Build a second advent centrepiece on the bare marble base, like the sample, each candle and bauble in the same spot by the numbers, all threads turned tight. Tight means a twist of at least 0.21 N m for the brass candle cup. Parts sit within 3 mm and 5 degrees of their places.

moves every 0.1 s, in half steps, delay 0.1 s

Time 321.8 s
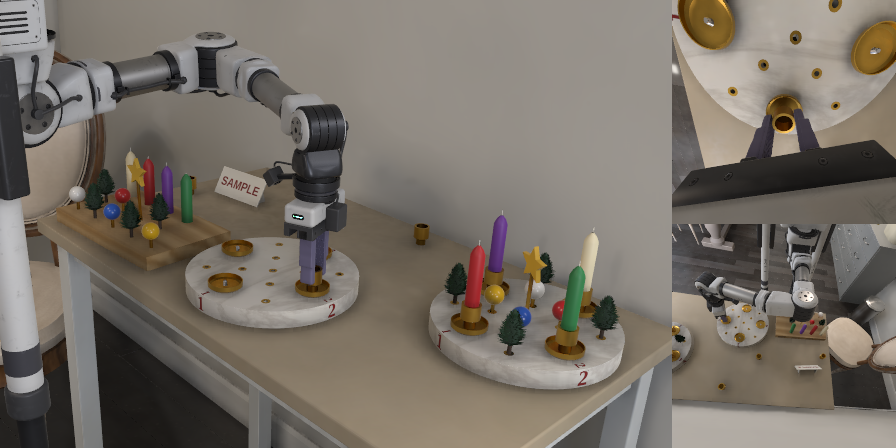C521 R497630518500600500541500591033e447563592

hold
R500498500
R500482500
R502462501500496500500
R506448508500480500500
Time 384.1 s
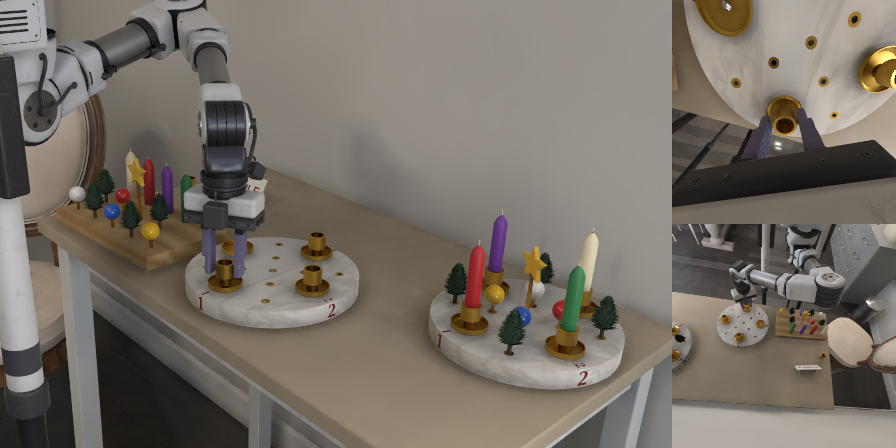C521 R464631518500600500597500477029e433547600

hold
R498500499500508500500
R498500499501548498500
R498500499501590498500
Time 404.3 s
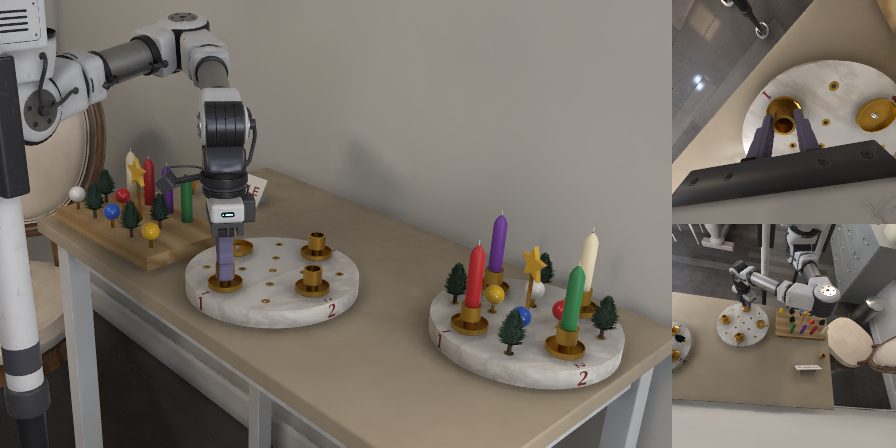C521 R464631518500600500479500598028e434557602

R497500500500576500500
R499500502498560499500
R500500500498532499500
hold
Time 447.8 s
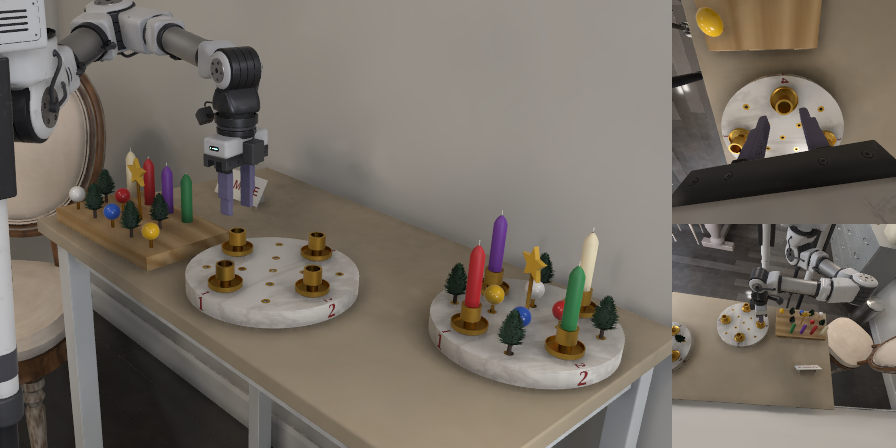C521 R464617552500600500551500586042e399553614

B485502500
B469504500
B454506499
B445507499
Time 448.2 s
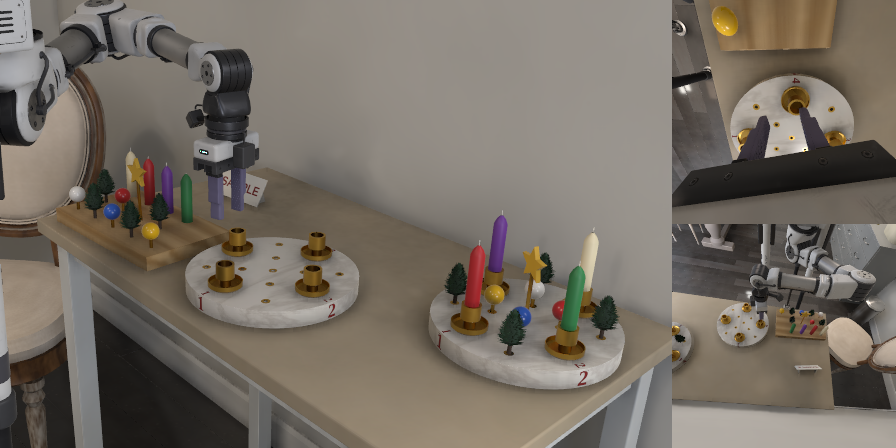C521 R458617546500600500551500586042e395553610

B442508499
B446507500
B456506500
B471504500
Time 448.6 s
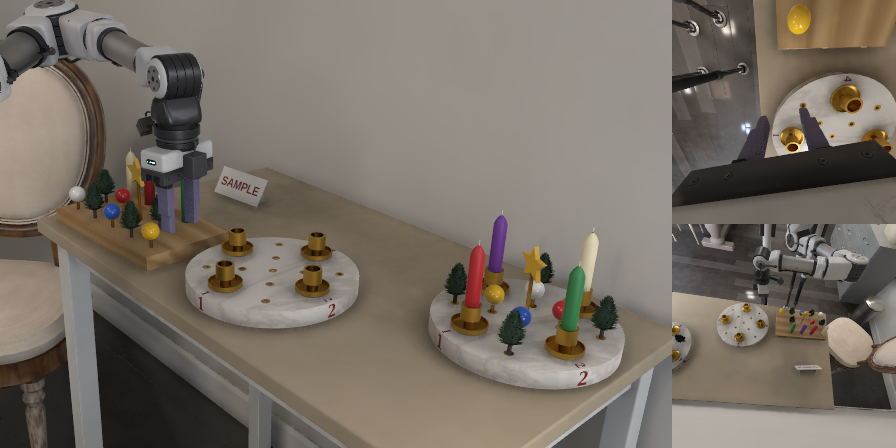C521 R442617529500600500551500586042e379553593

B487501500
R503502503
hold
hold
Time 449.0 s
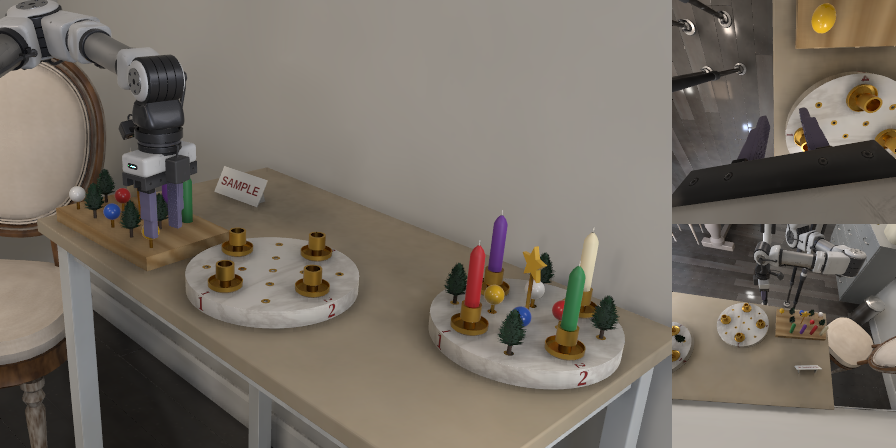C521 R439617525500600500551500586042e374553587

hold
hold
hold
R496484507500488500500
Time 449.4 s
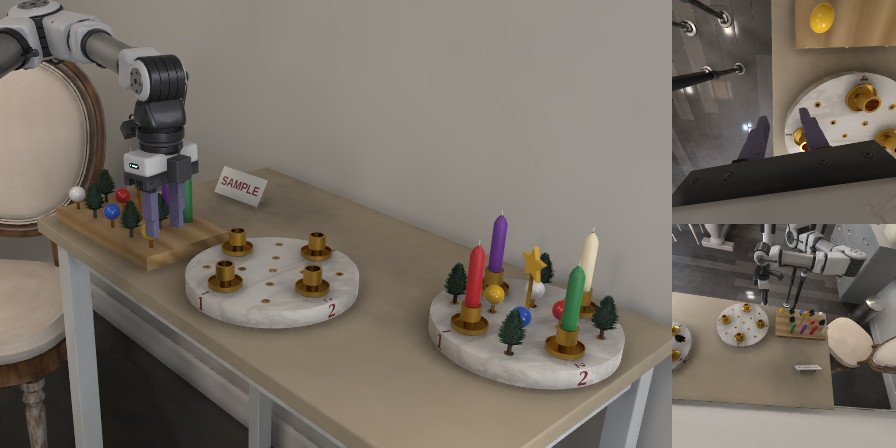C521 R439617525500600500551500586042e374553588

R491468521500474500500
R479472548500464500500
R469488573500458500500
R460500589500456500500
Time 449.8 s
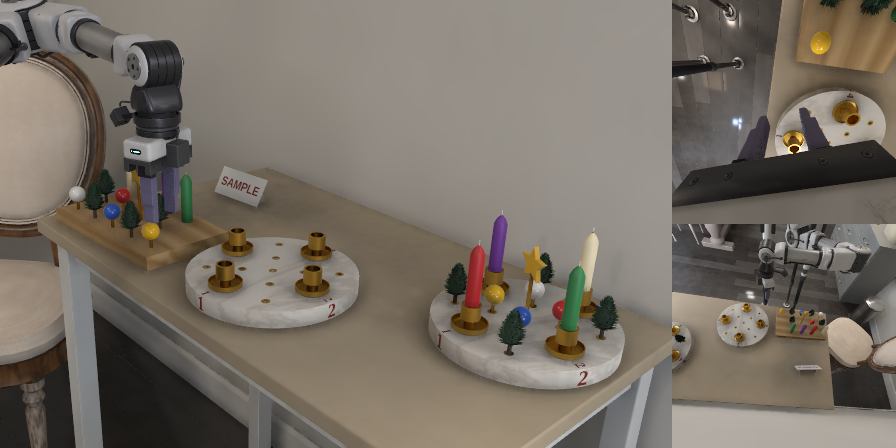C521 R436612531500600500534500594042e368550588

R458504592500454500500
R460512586499458502500
R466522576499462502500
R479534550502472501500
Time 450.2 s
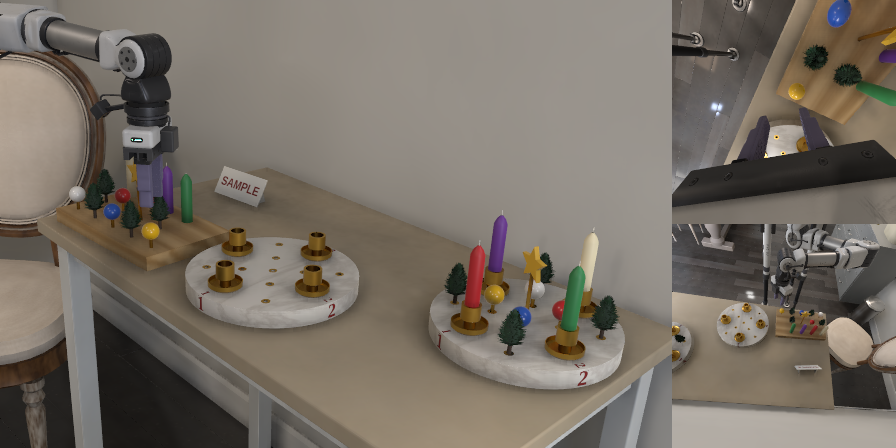C521 R428614549500600499504501600042e348552587

R489538522502482501500
R497526503
hold
hold
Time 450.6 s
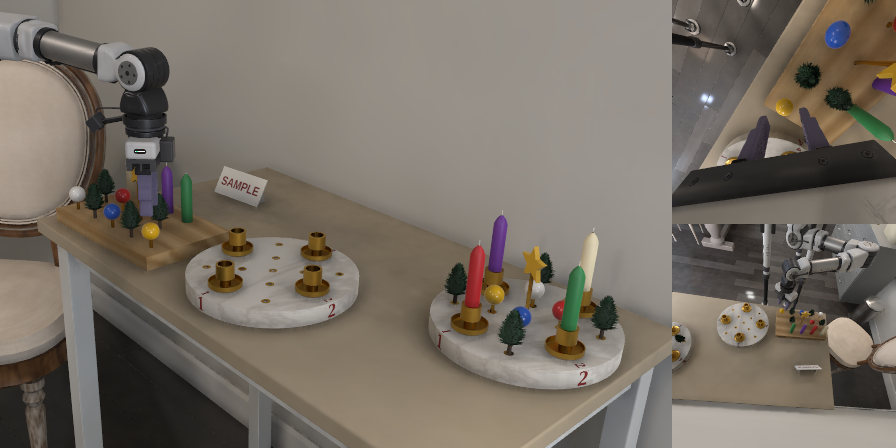C521 R426620554500600500493500600042e342555587

hold
hold
R502500501
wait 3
R500524500
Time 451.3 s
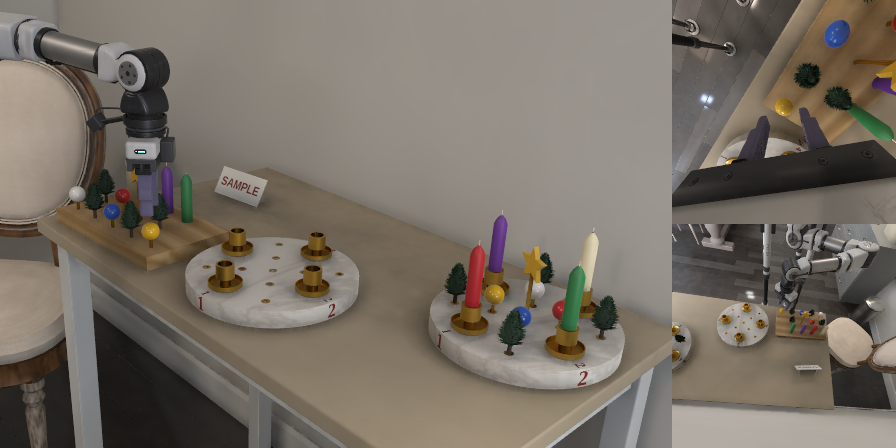C521 R426620554500600500493500600042e343555587

R499548502
R499558502
R500548500
R501530498
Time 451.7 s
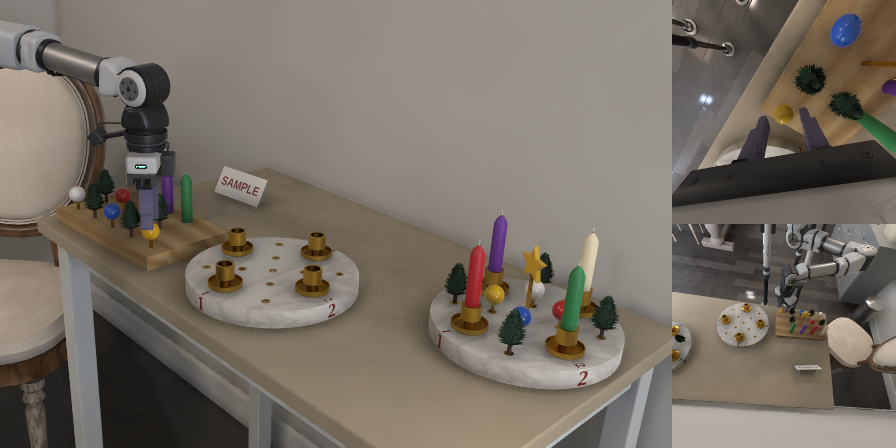C521 R426628554499600500493500600042e343558588

hold
hold
R499498502501500498460
R499500502501500498460
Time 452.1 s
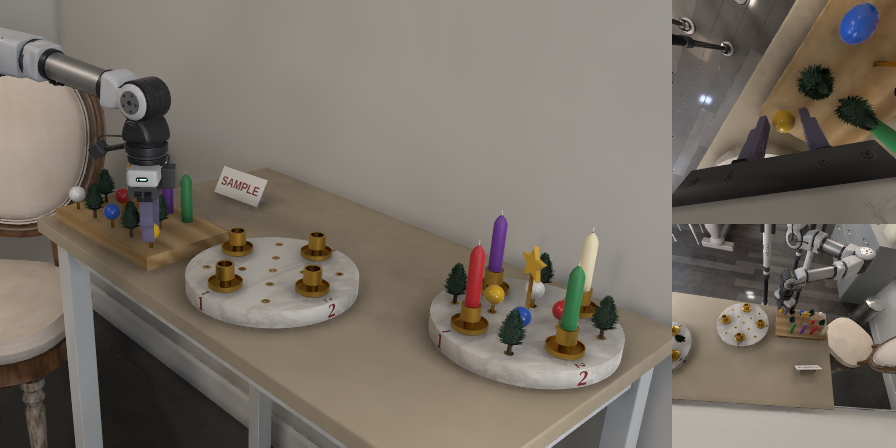C521 R426632554500600500493500600042e344560588

R500500500500500500460
hold
R500500500500500500460
R500500500
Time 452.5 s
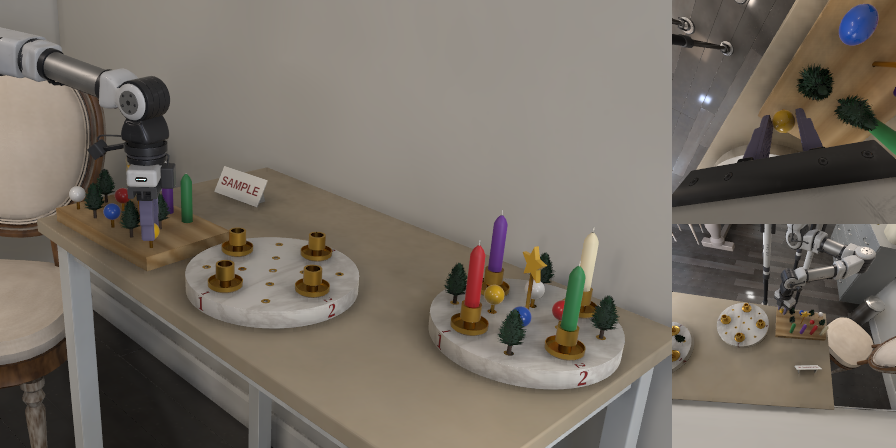C521 R426631554500600500493500600029e343560588

hold
hold
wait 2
R500482500
R501462498500498500500
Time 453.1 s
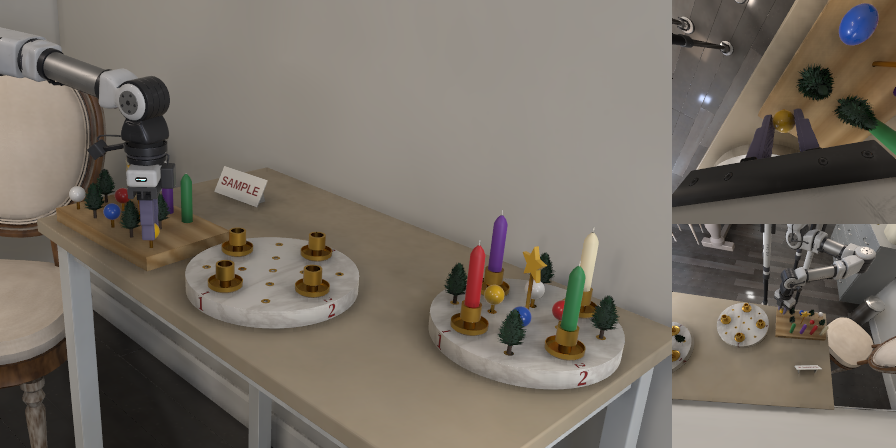C521 R426631554500600500493500600028e343560588

R509448495500488500500
R525446489500478500500
R553458476499468502500
R579472464499462502500
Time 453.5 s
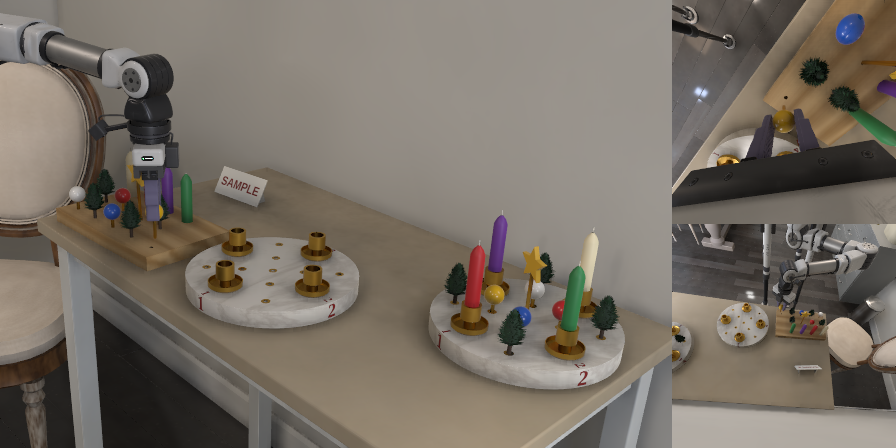C521 R430621553500600501483499598028e345555588

R595482457500456500500
R597484455498452499500
R597484455498450499500
R597486455498452499500
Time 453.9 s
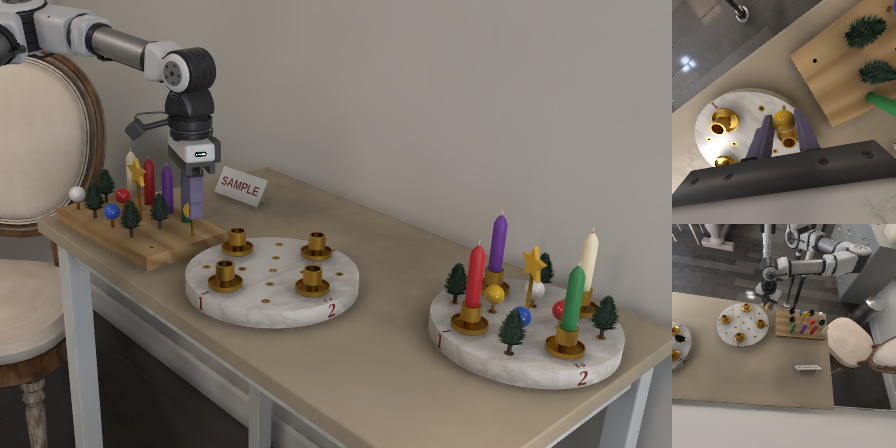C521 R448617544500600500452500588028e367551588

R592494457501456498500
R583504462501462498500
R554520475498472499500
R525534489498480499500
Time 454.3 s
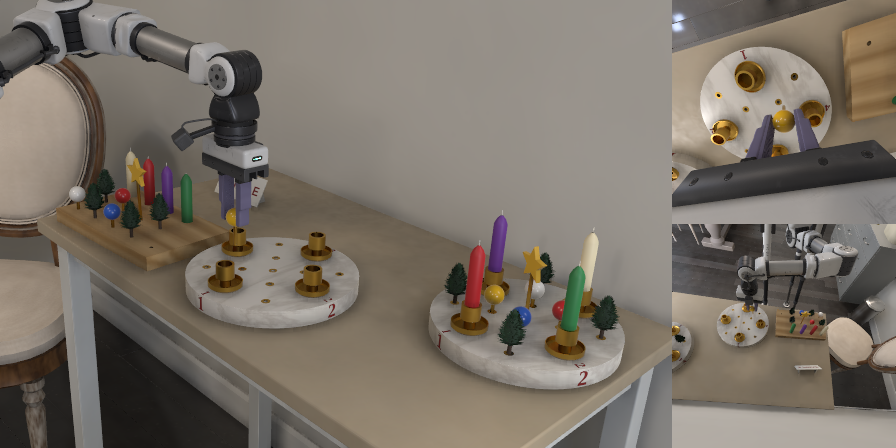C521 R466616535500600500429499570028e388548583

R506528499
R500512500
hold
hold
R499512502
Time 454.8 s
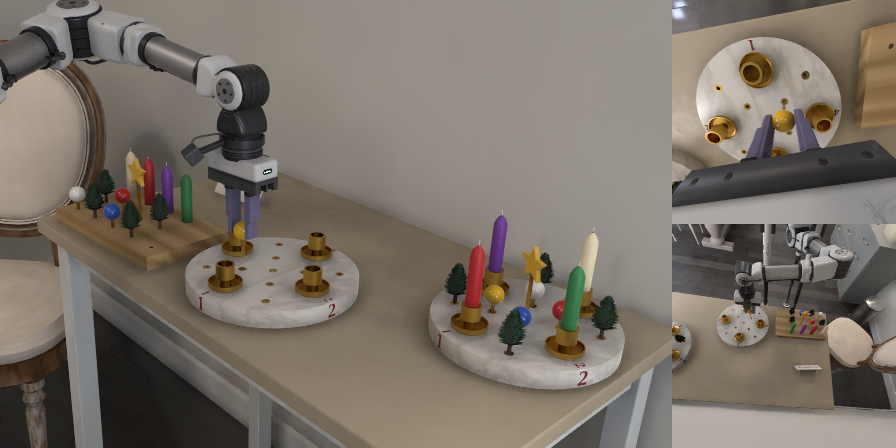C521 R468621535500600500425500566028e392551583

R499524502
R499526502
R498522499
R500516500
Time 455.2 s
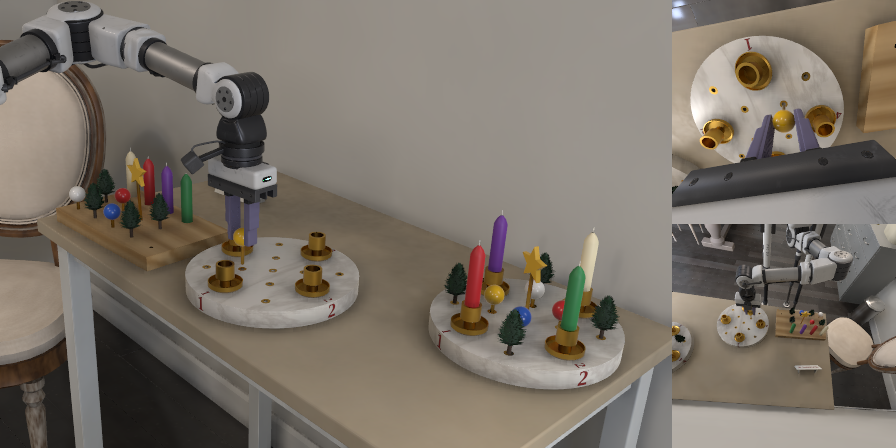C521 R468625535500600500425500566028e392552583

R500514500
hold
R500504500
hold
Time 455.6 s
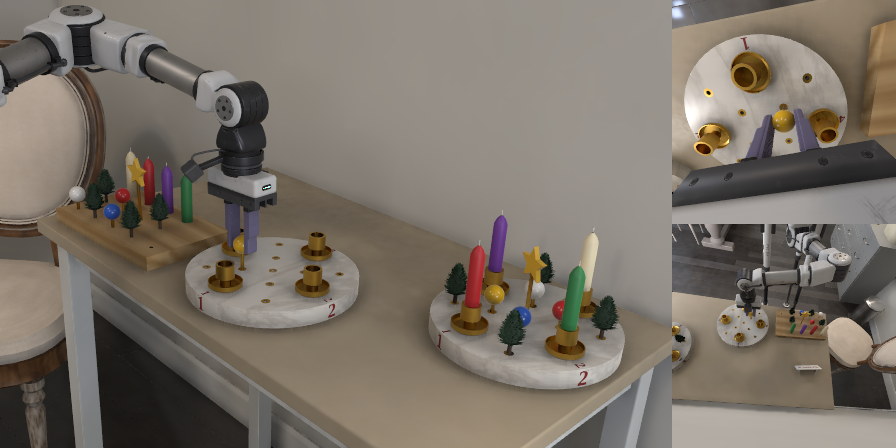C521 R468627535500600500425500566028e392554583

hold
R500506500
R500514500
R500518500
R500518500500500500514
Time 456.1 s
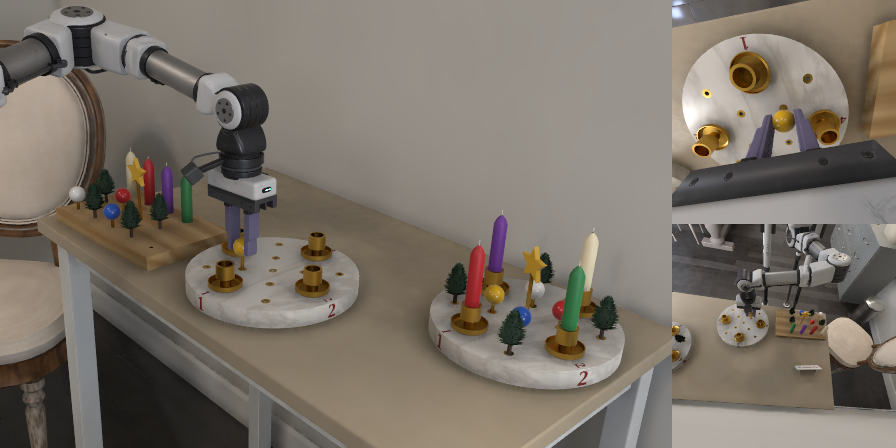C521 R468629535500600500425500566028e393554583

hold
hold
R500502500
hold
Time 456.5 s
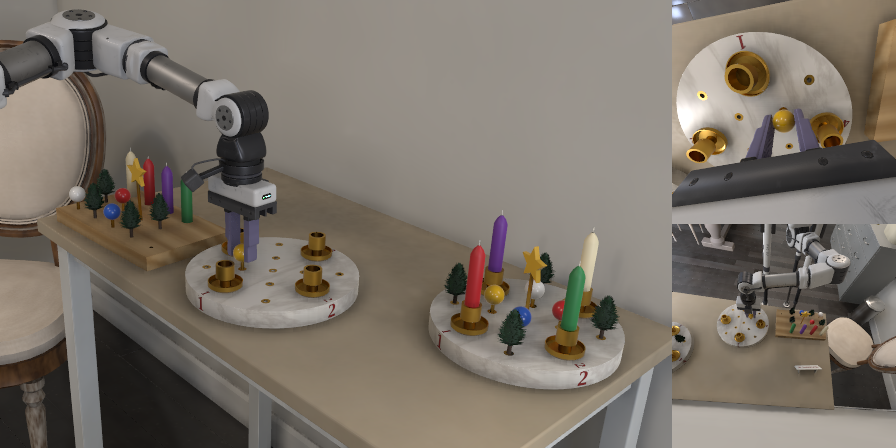C521 R468631535500600500425500566028e393556583

hold
hold
hold
hold
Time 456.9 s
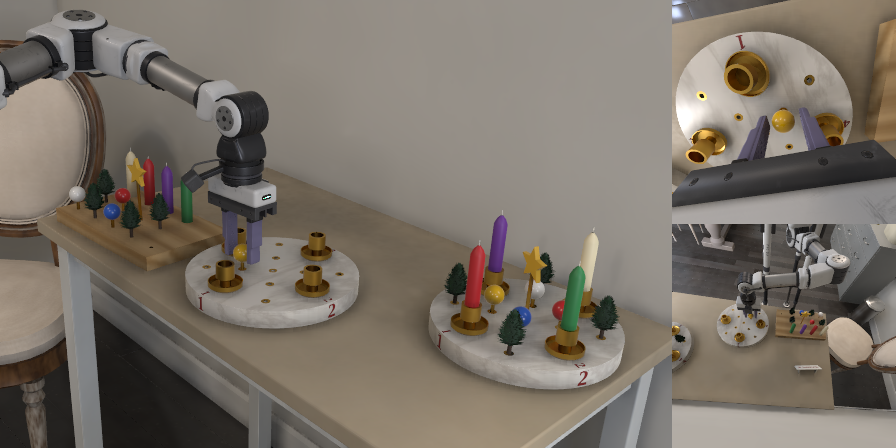C521 R468631535500600500425500566042e393556583

R500480500
R497458500
R495438503
R484434510
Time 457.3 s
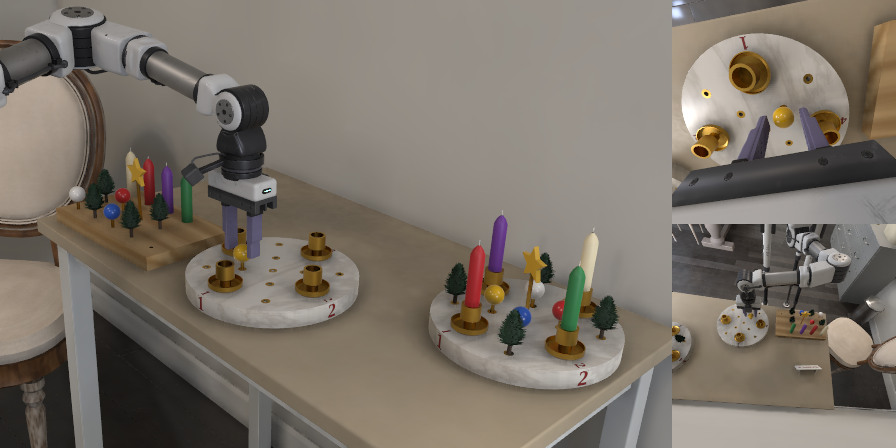C521 R468627535500600500425500566042e392554583

R455448530
R421468549
R404484561
R399494562
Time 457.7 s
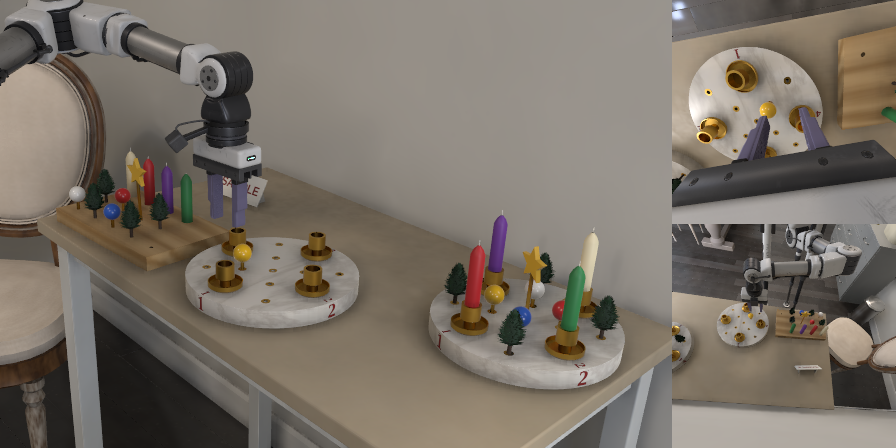C521 R459617540500600500425500566042e381548585

R399498562
R398500564
R398500564
R398500564
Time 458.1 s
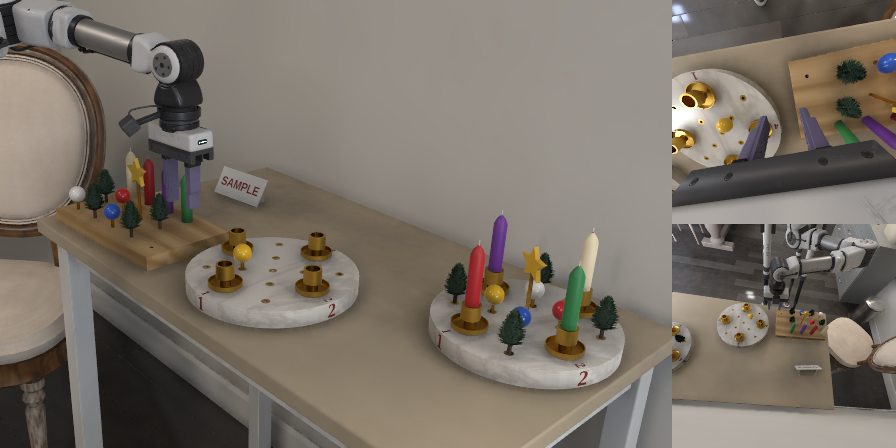C521 R438616553501600500425501566042e354548587

R399498562502500501500
R399498562
R402504562
R409512557
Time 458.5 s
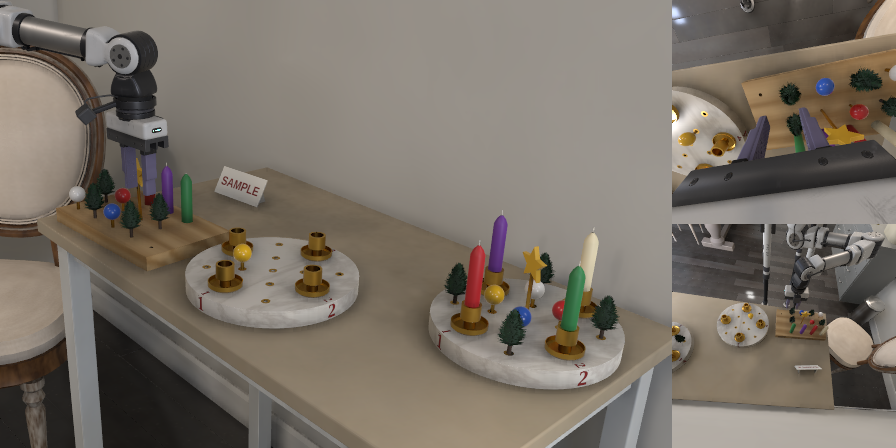C521 R417615566501600500425500566042e328550582

R438530537
R470542517
R493532505
hold
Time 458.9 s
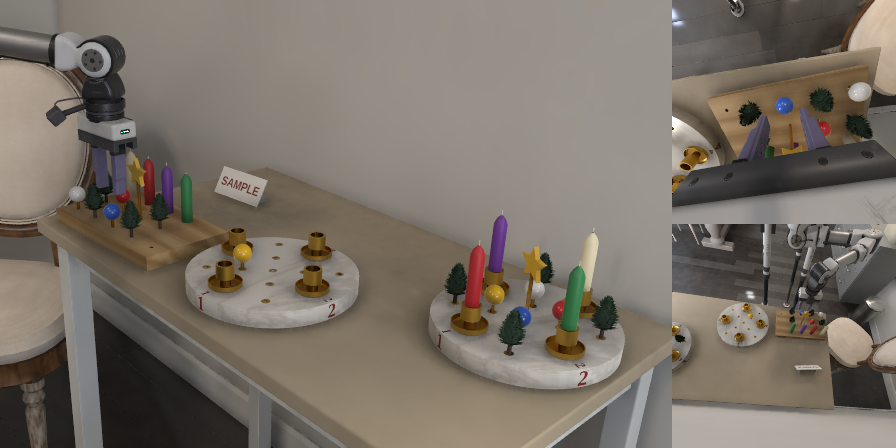C521 R404621574500600500425500566042e314554575

hold
hold
R501520498
R500540497
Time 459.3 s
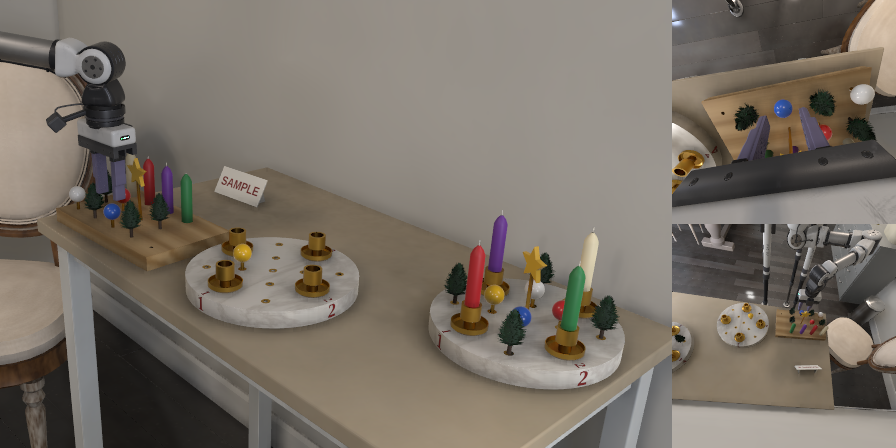C521 R404622574500600500425500566042e314555576

R500548497
R500540500
R500524500
hold
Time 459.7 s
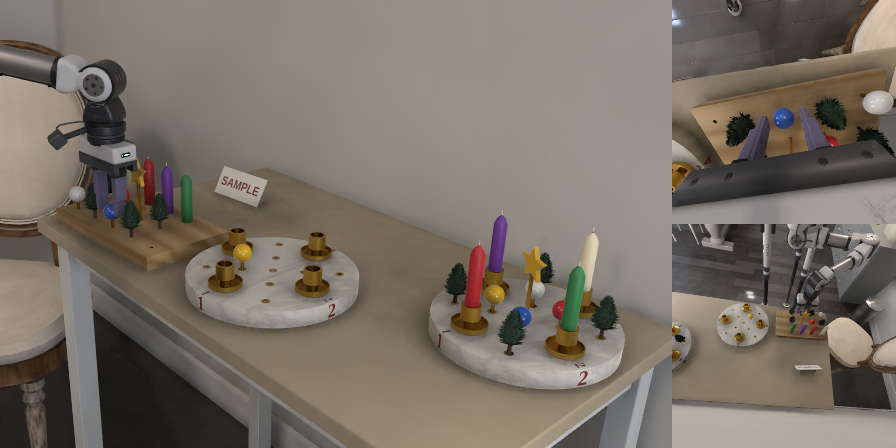C521 R404630574500600500425500566042e314559577

hold
R500500500500500500460
R500500500500500500460
R500500500500500500460
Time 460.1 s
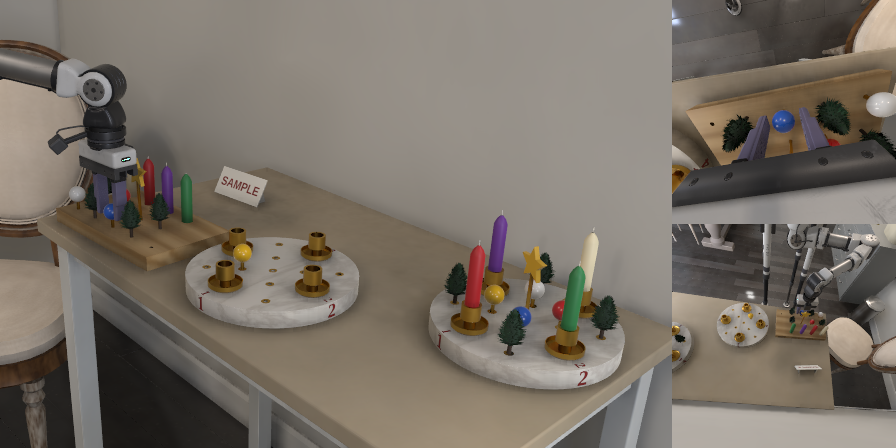C521 R404632574500600500425500566042e314559577

R500500500500500500463
hold
hold
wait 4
R500480500
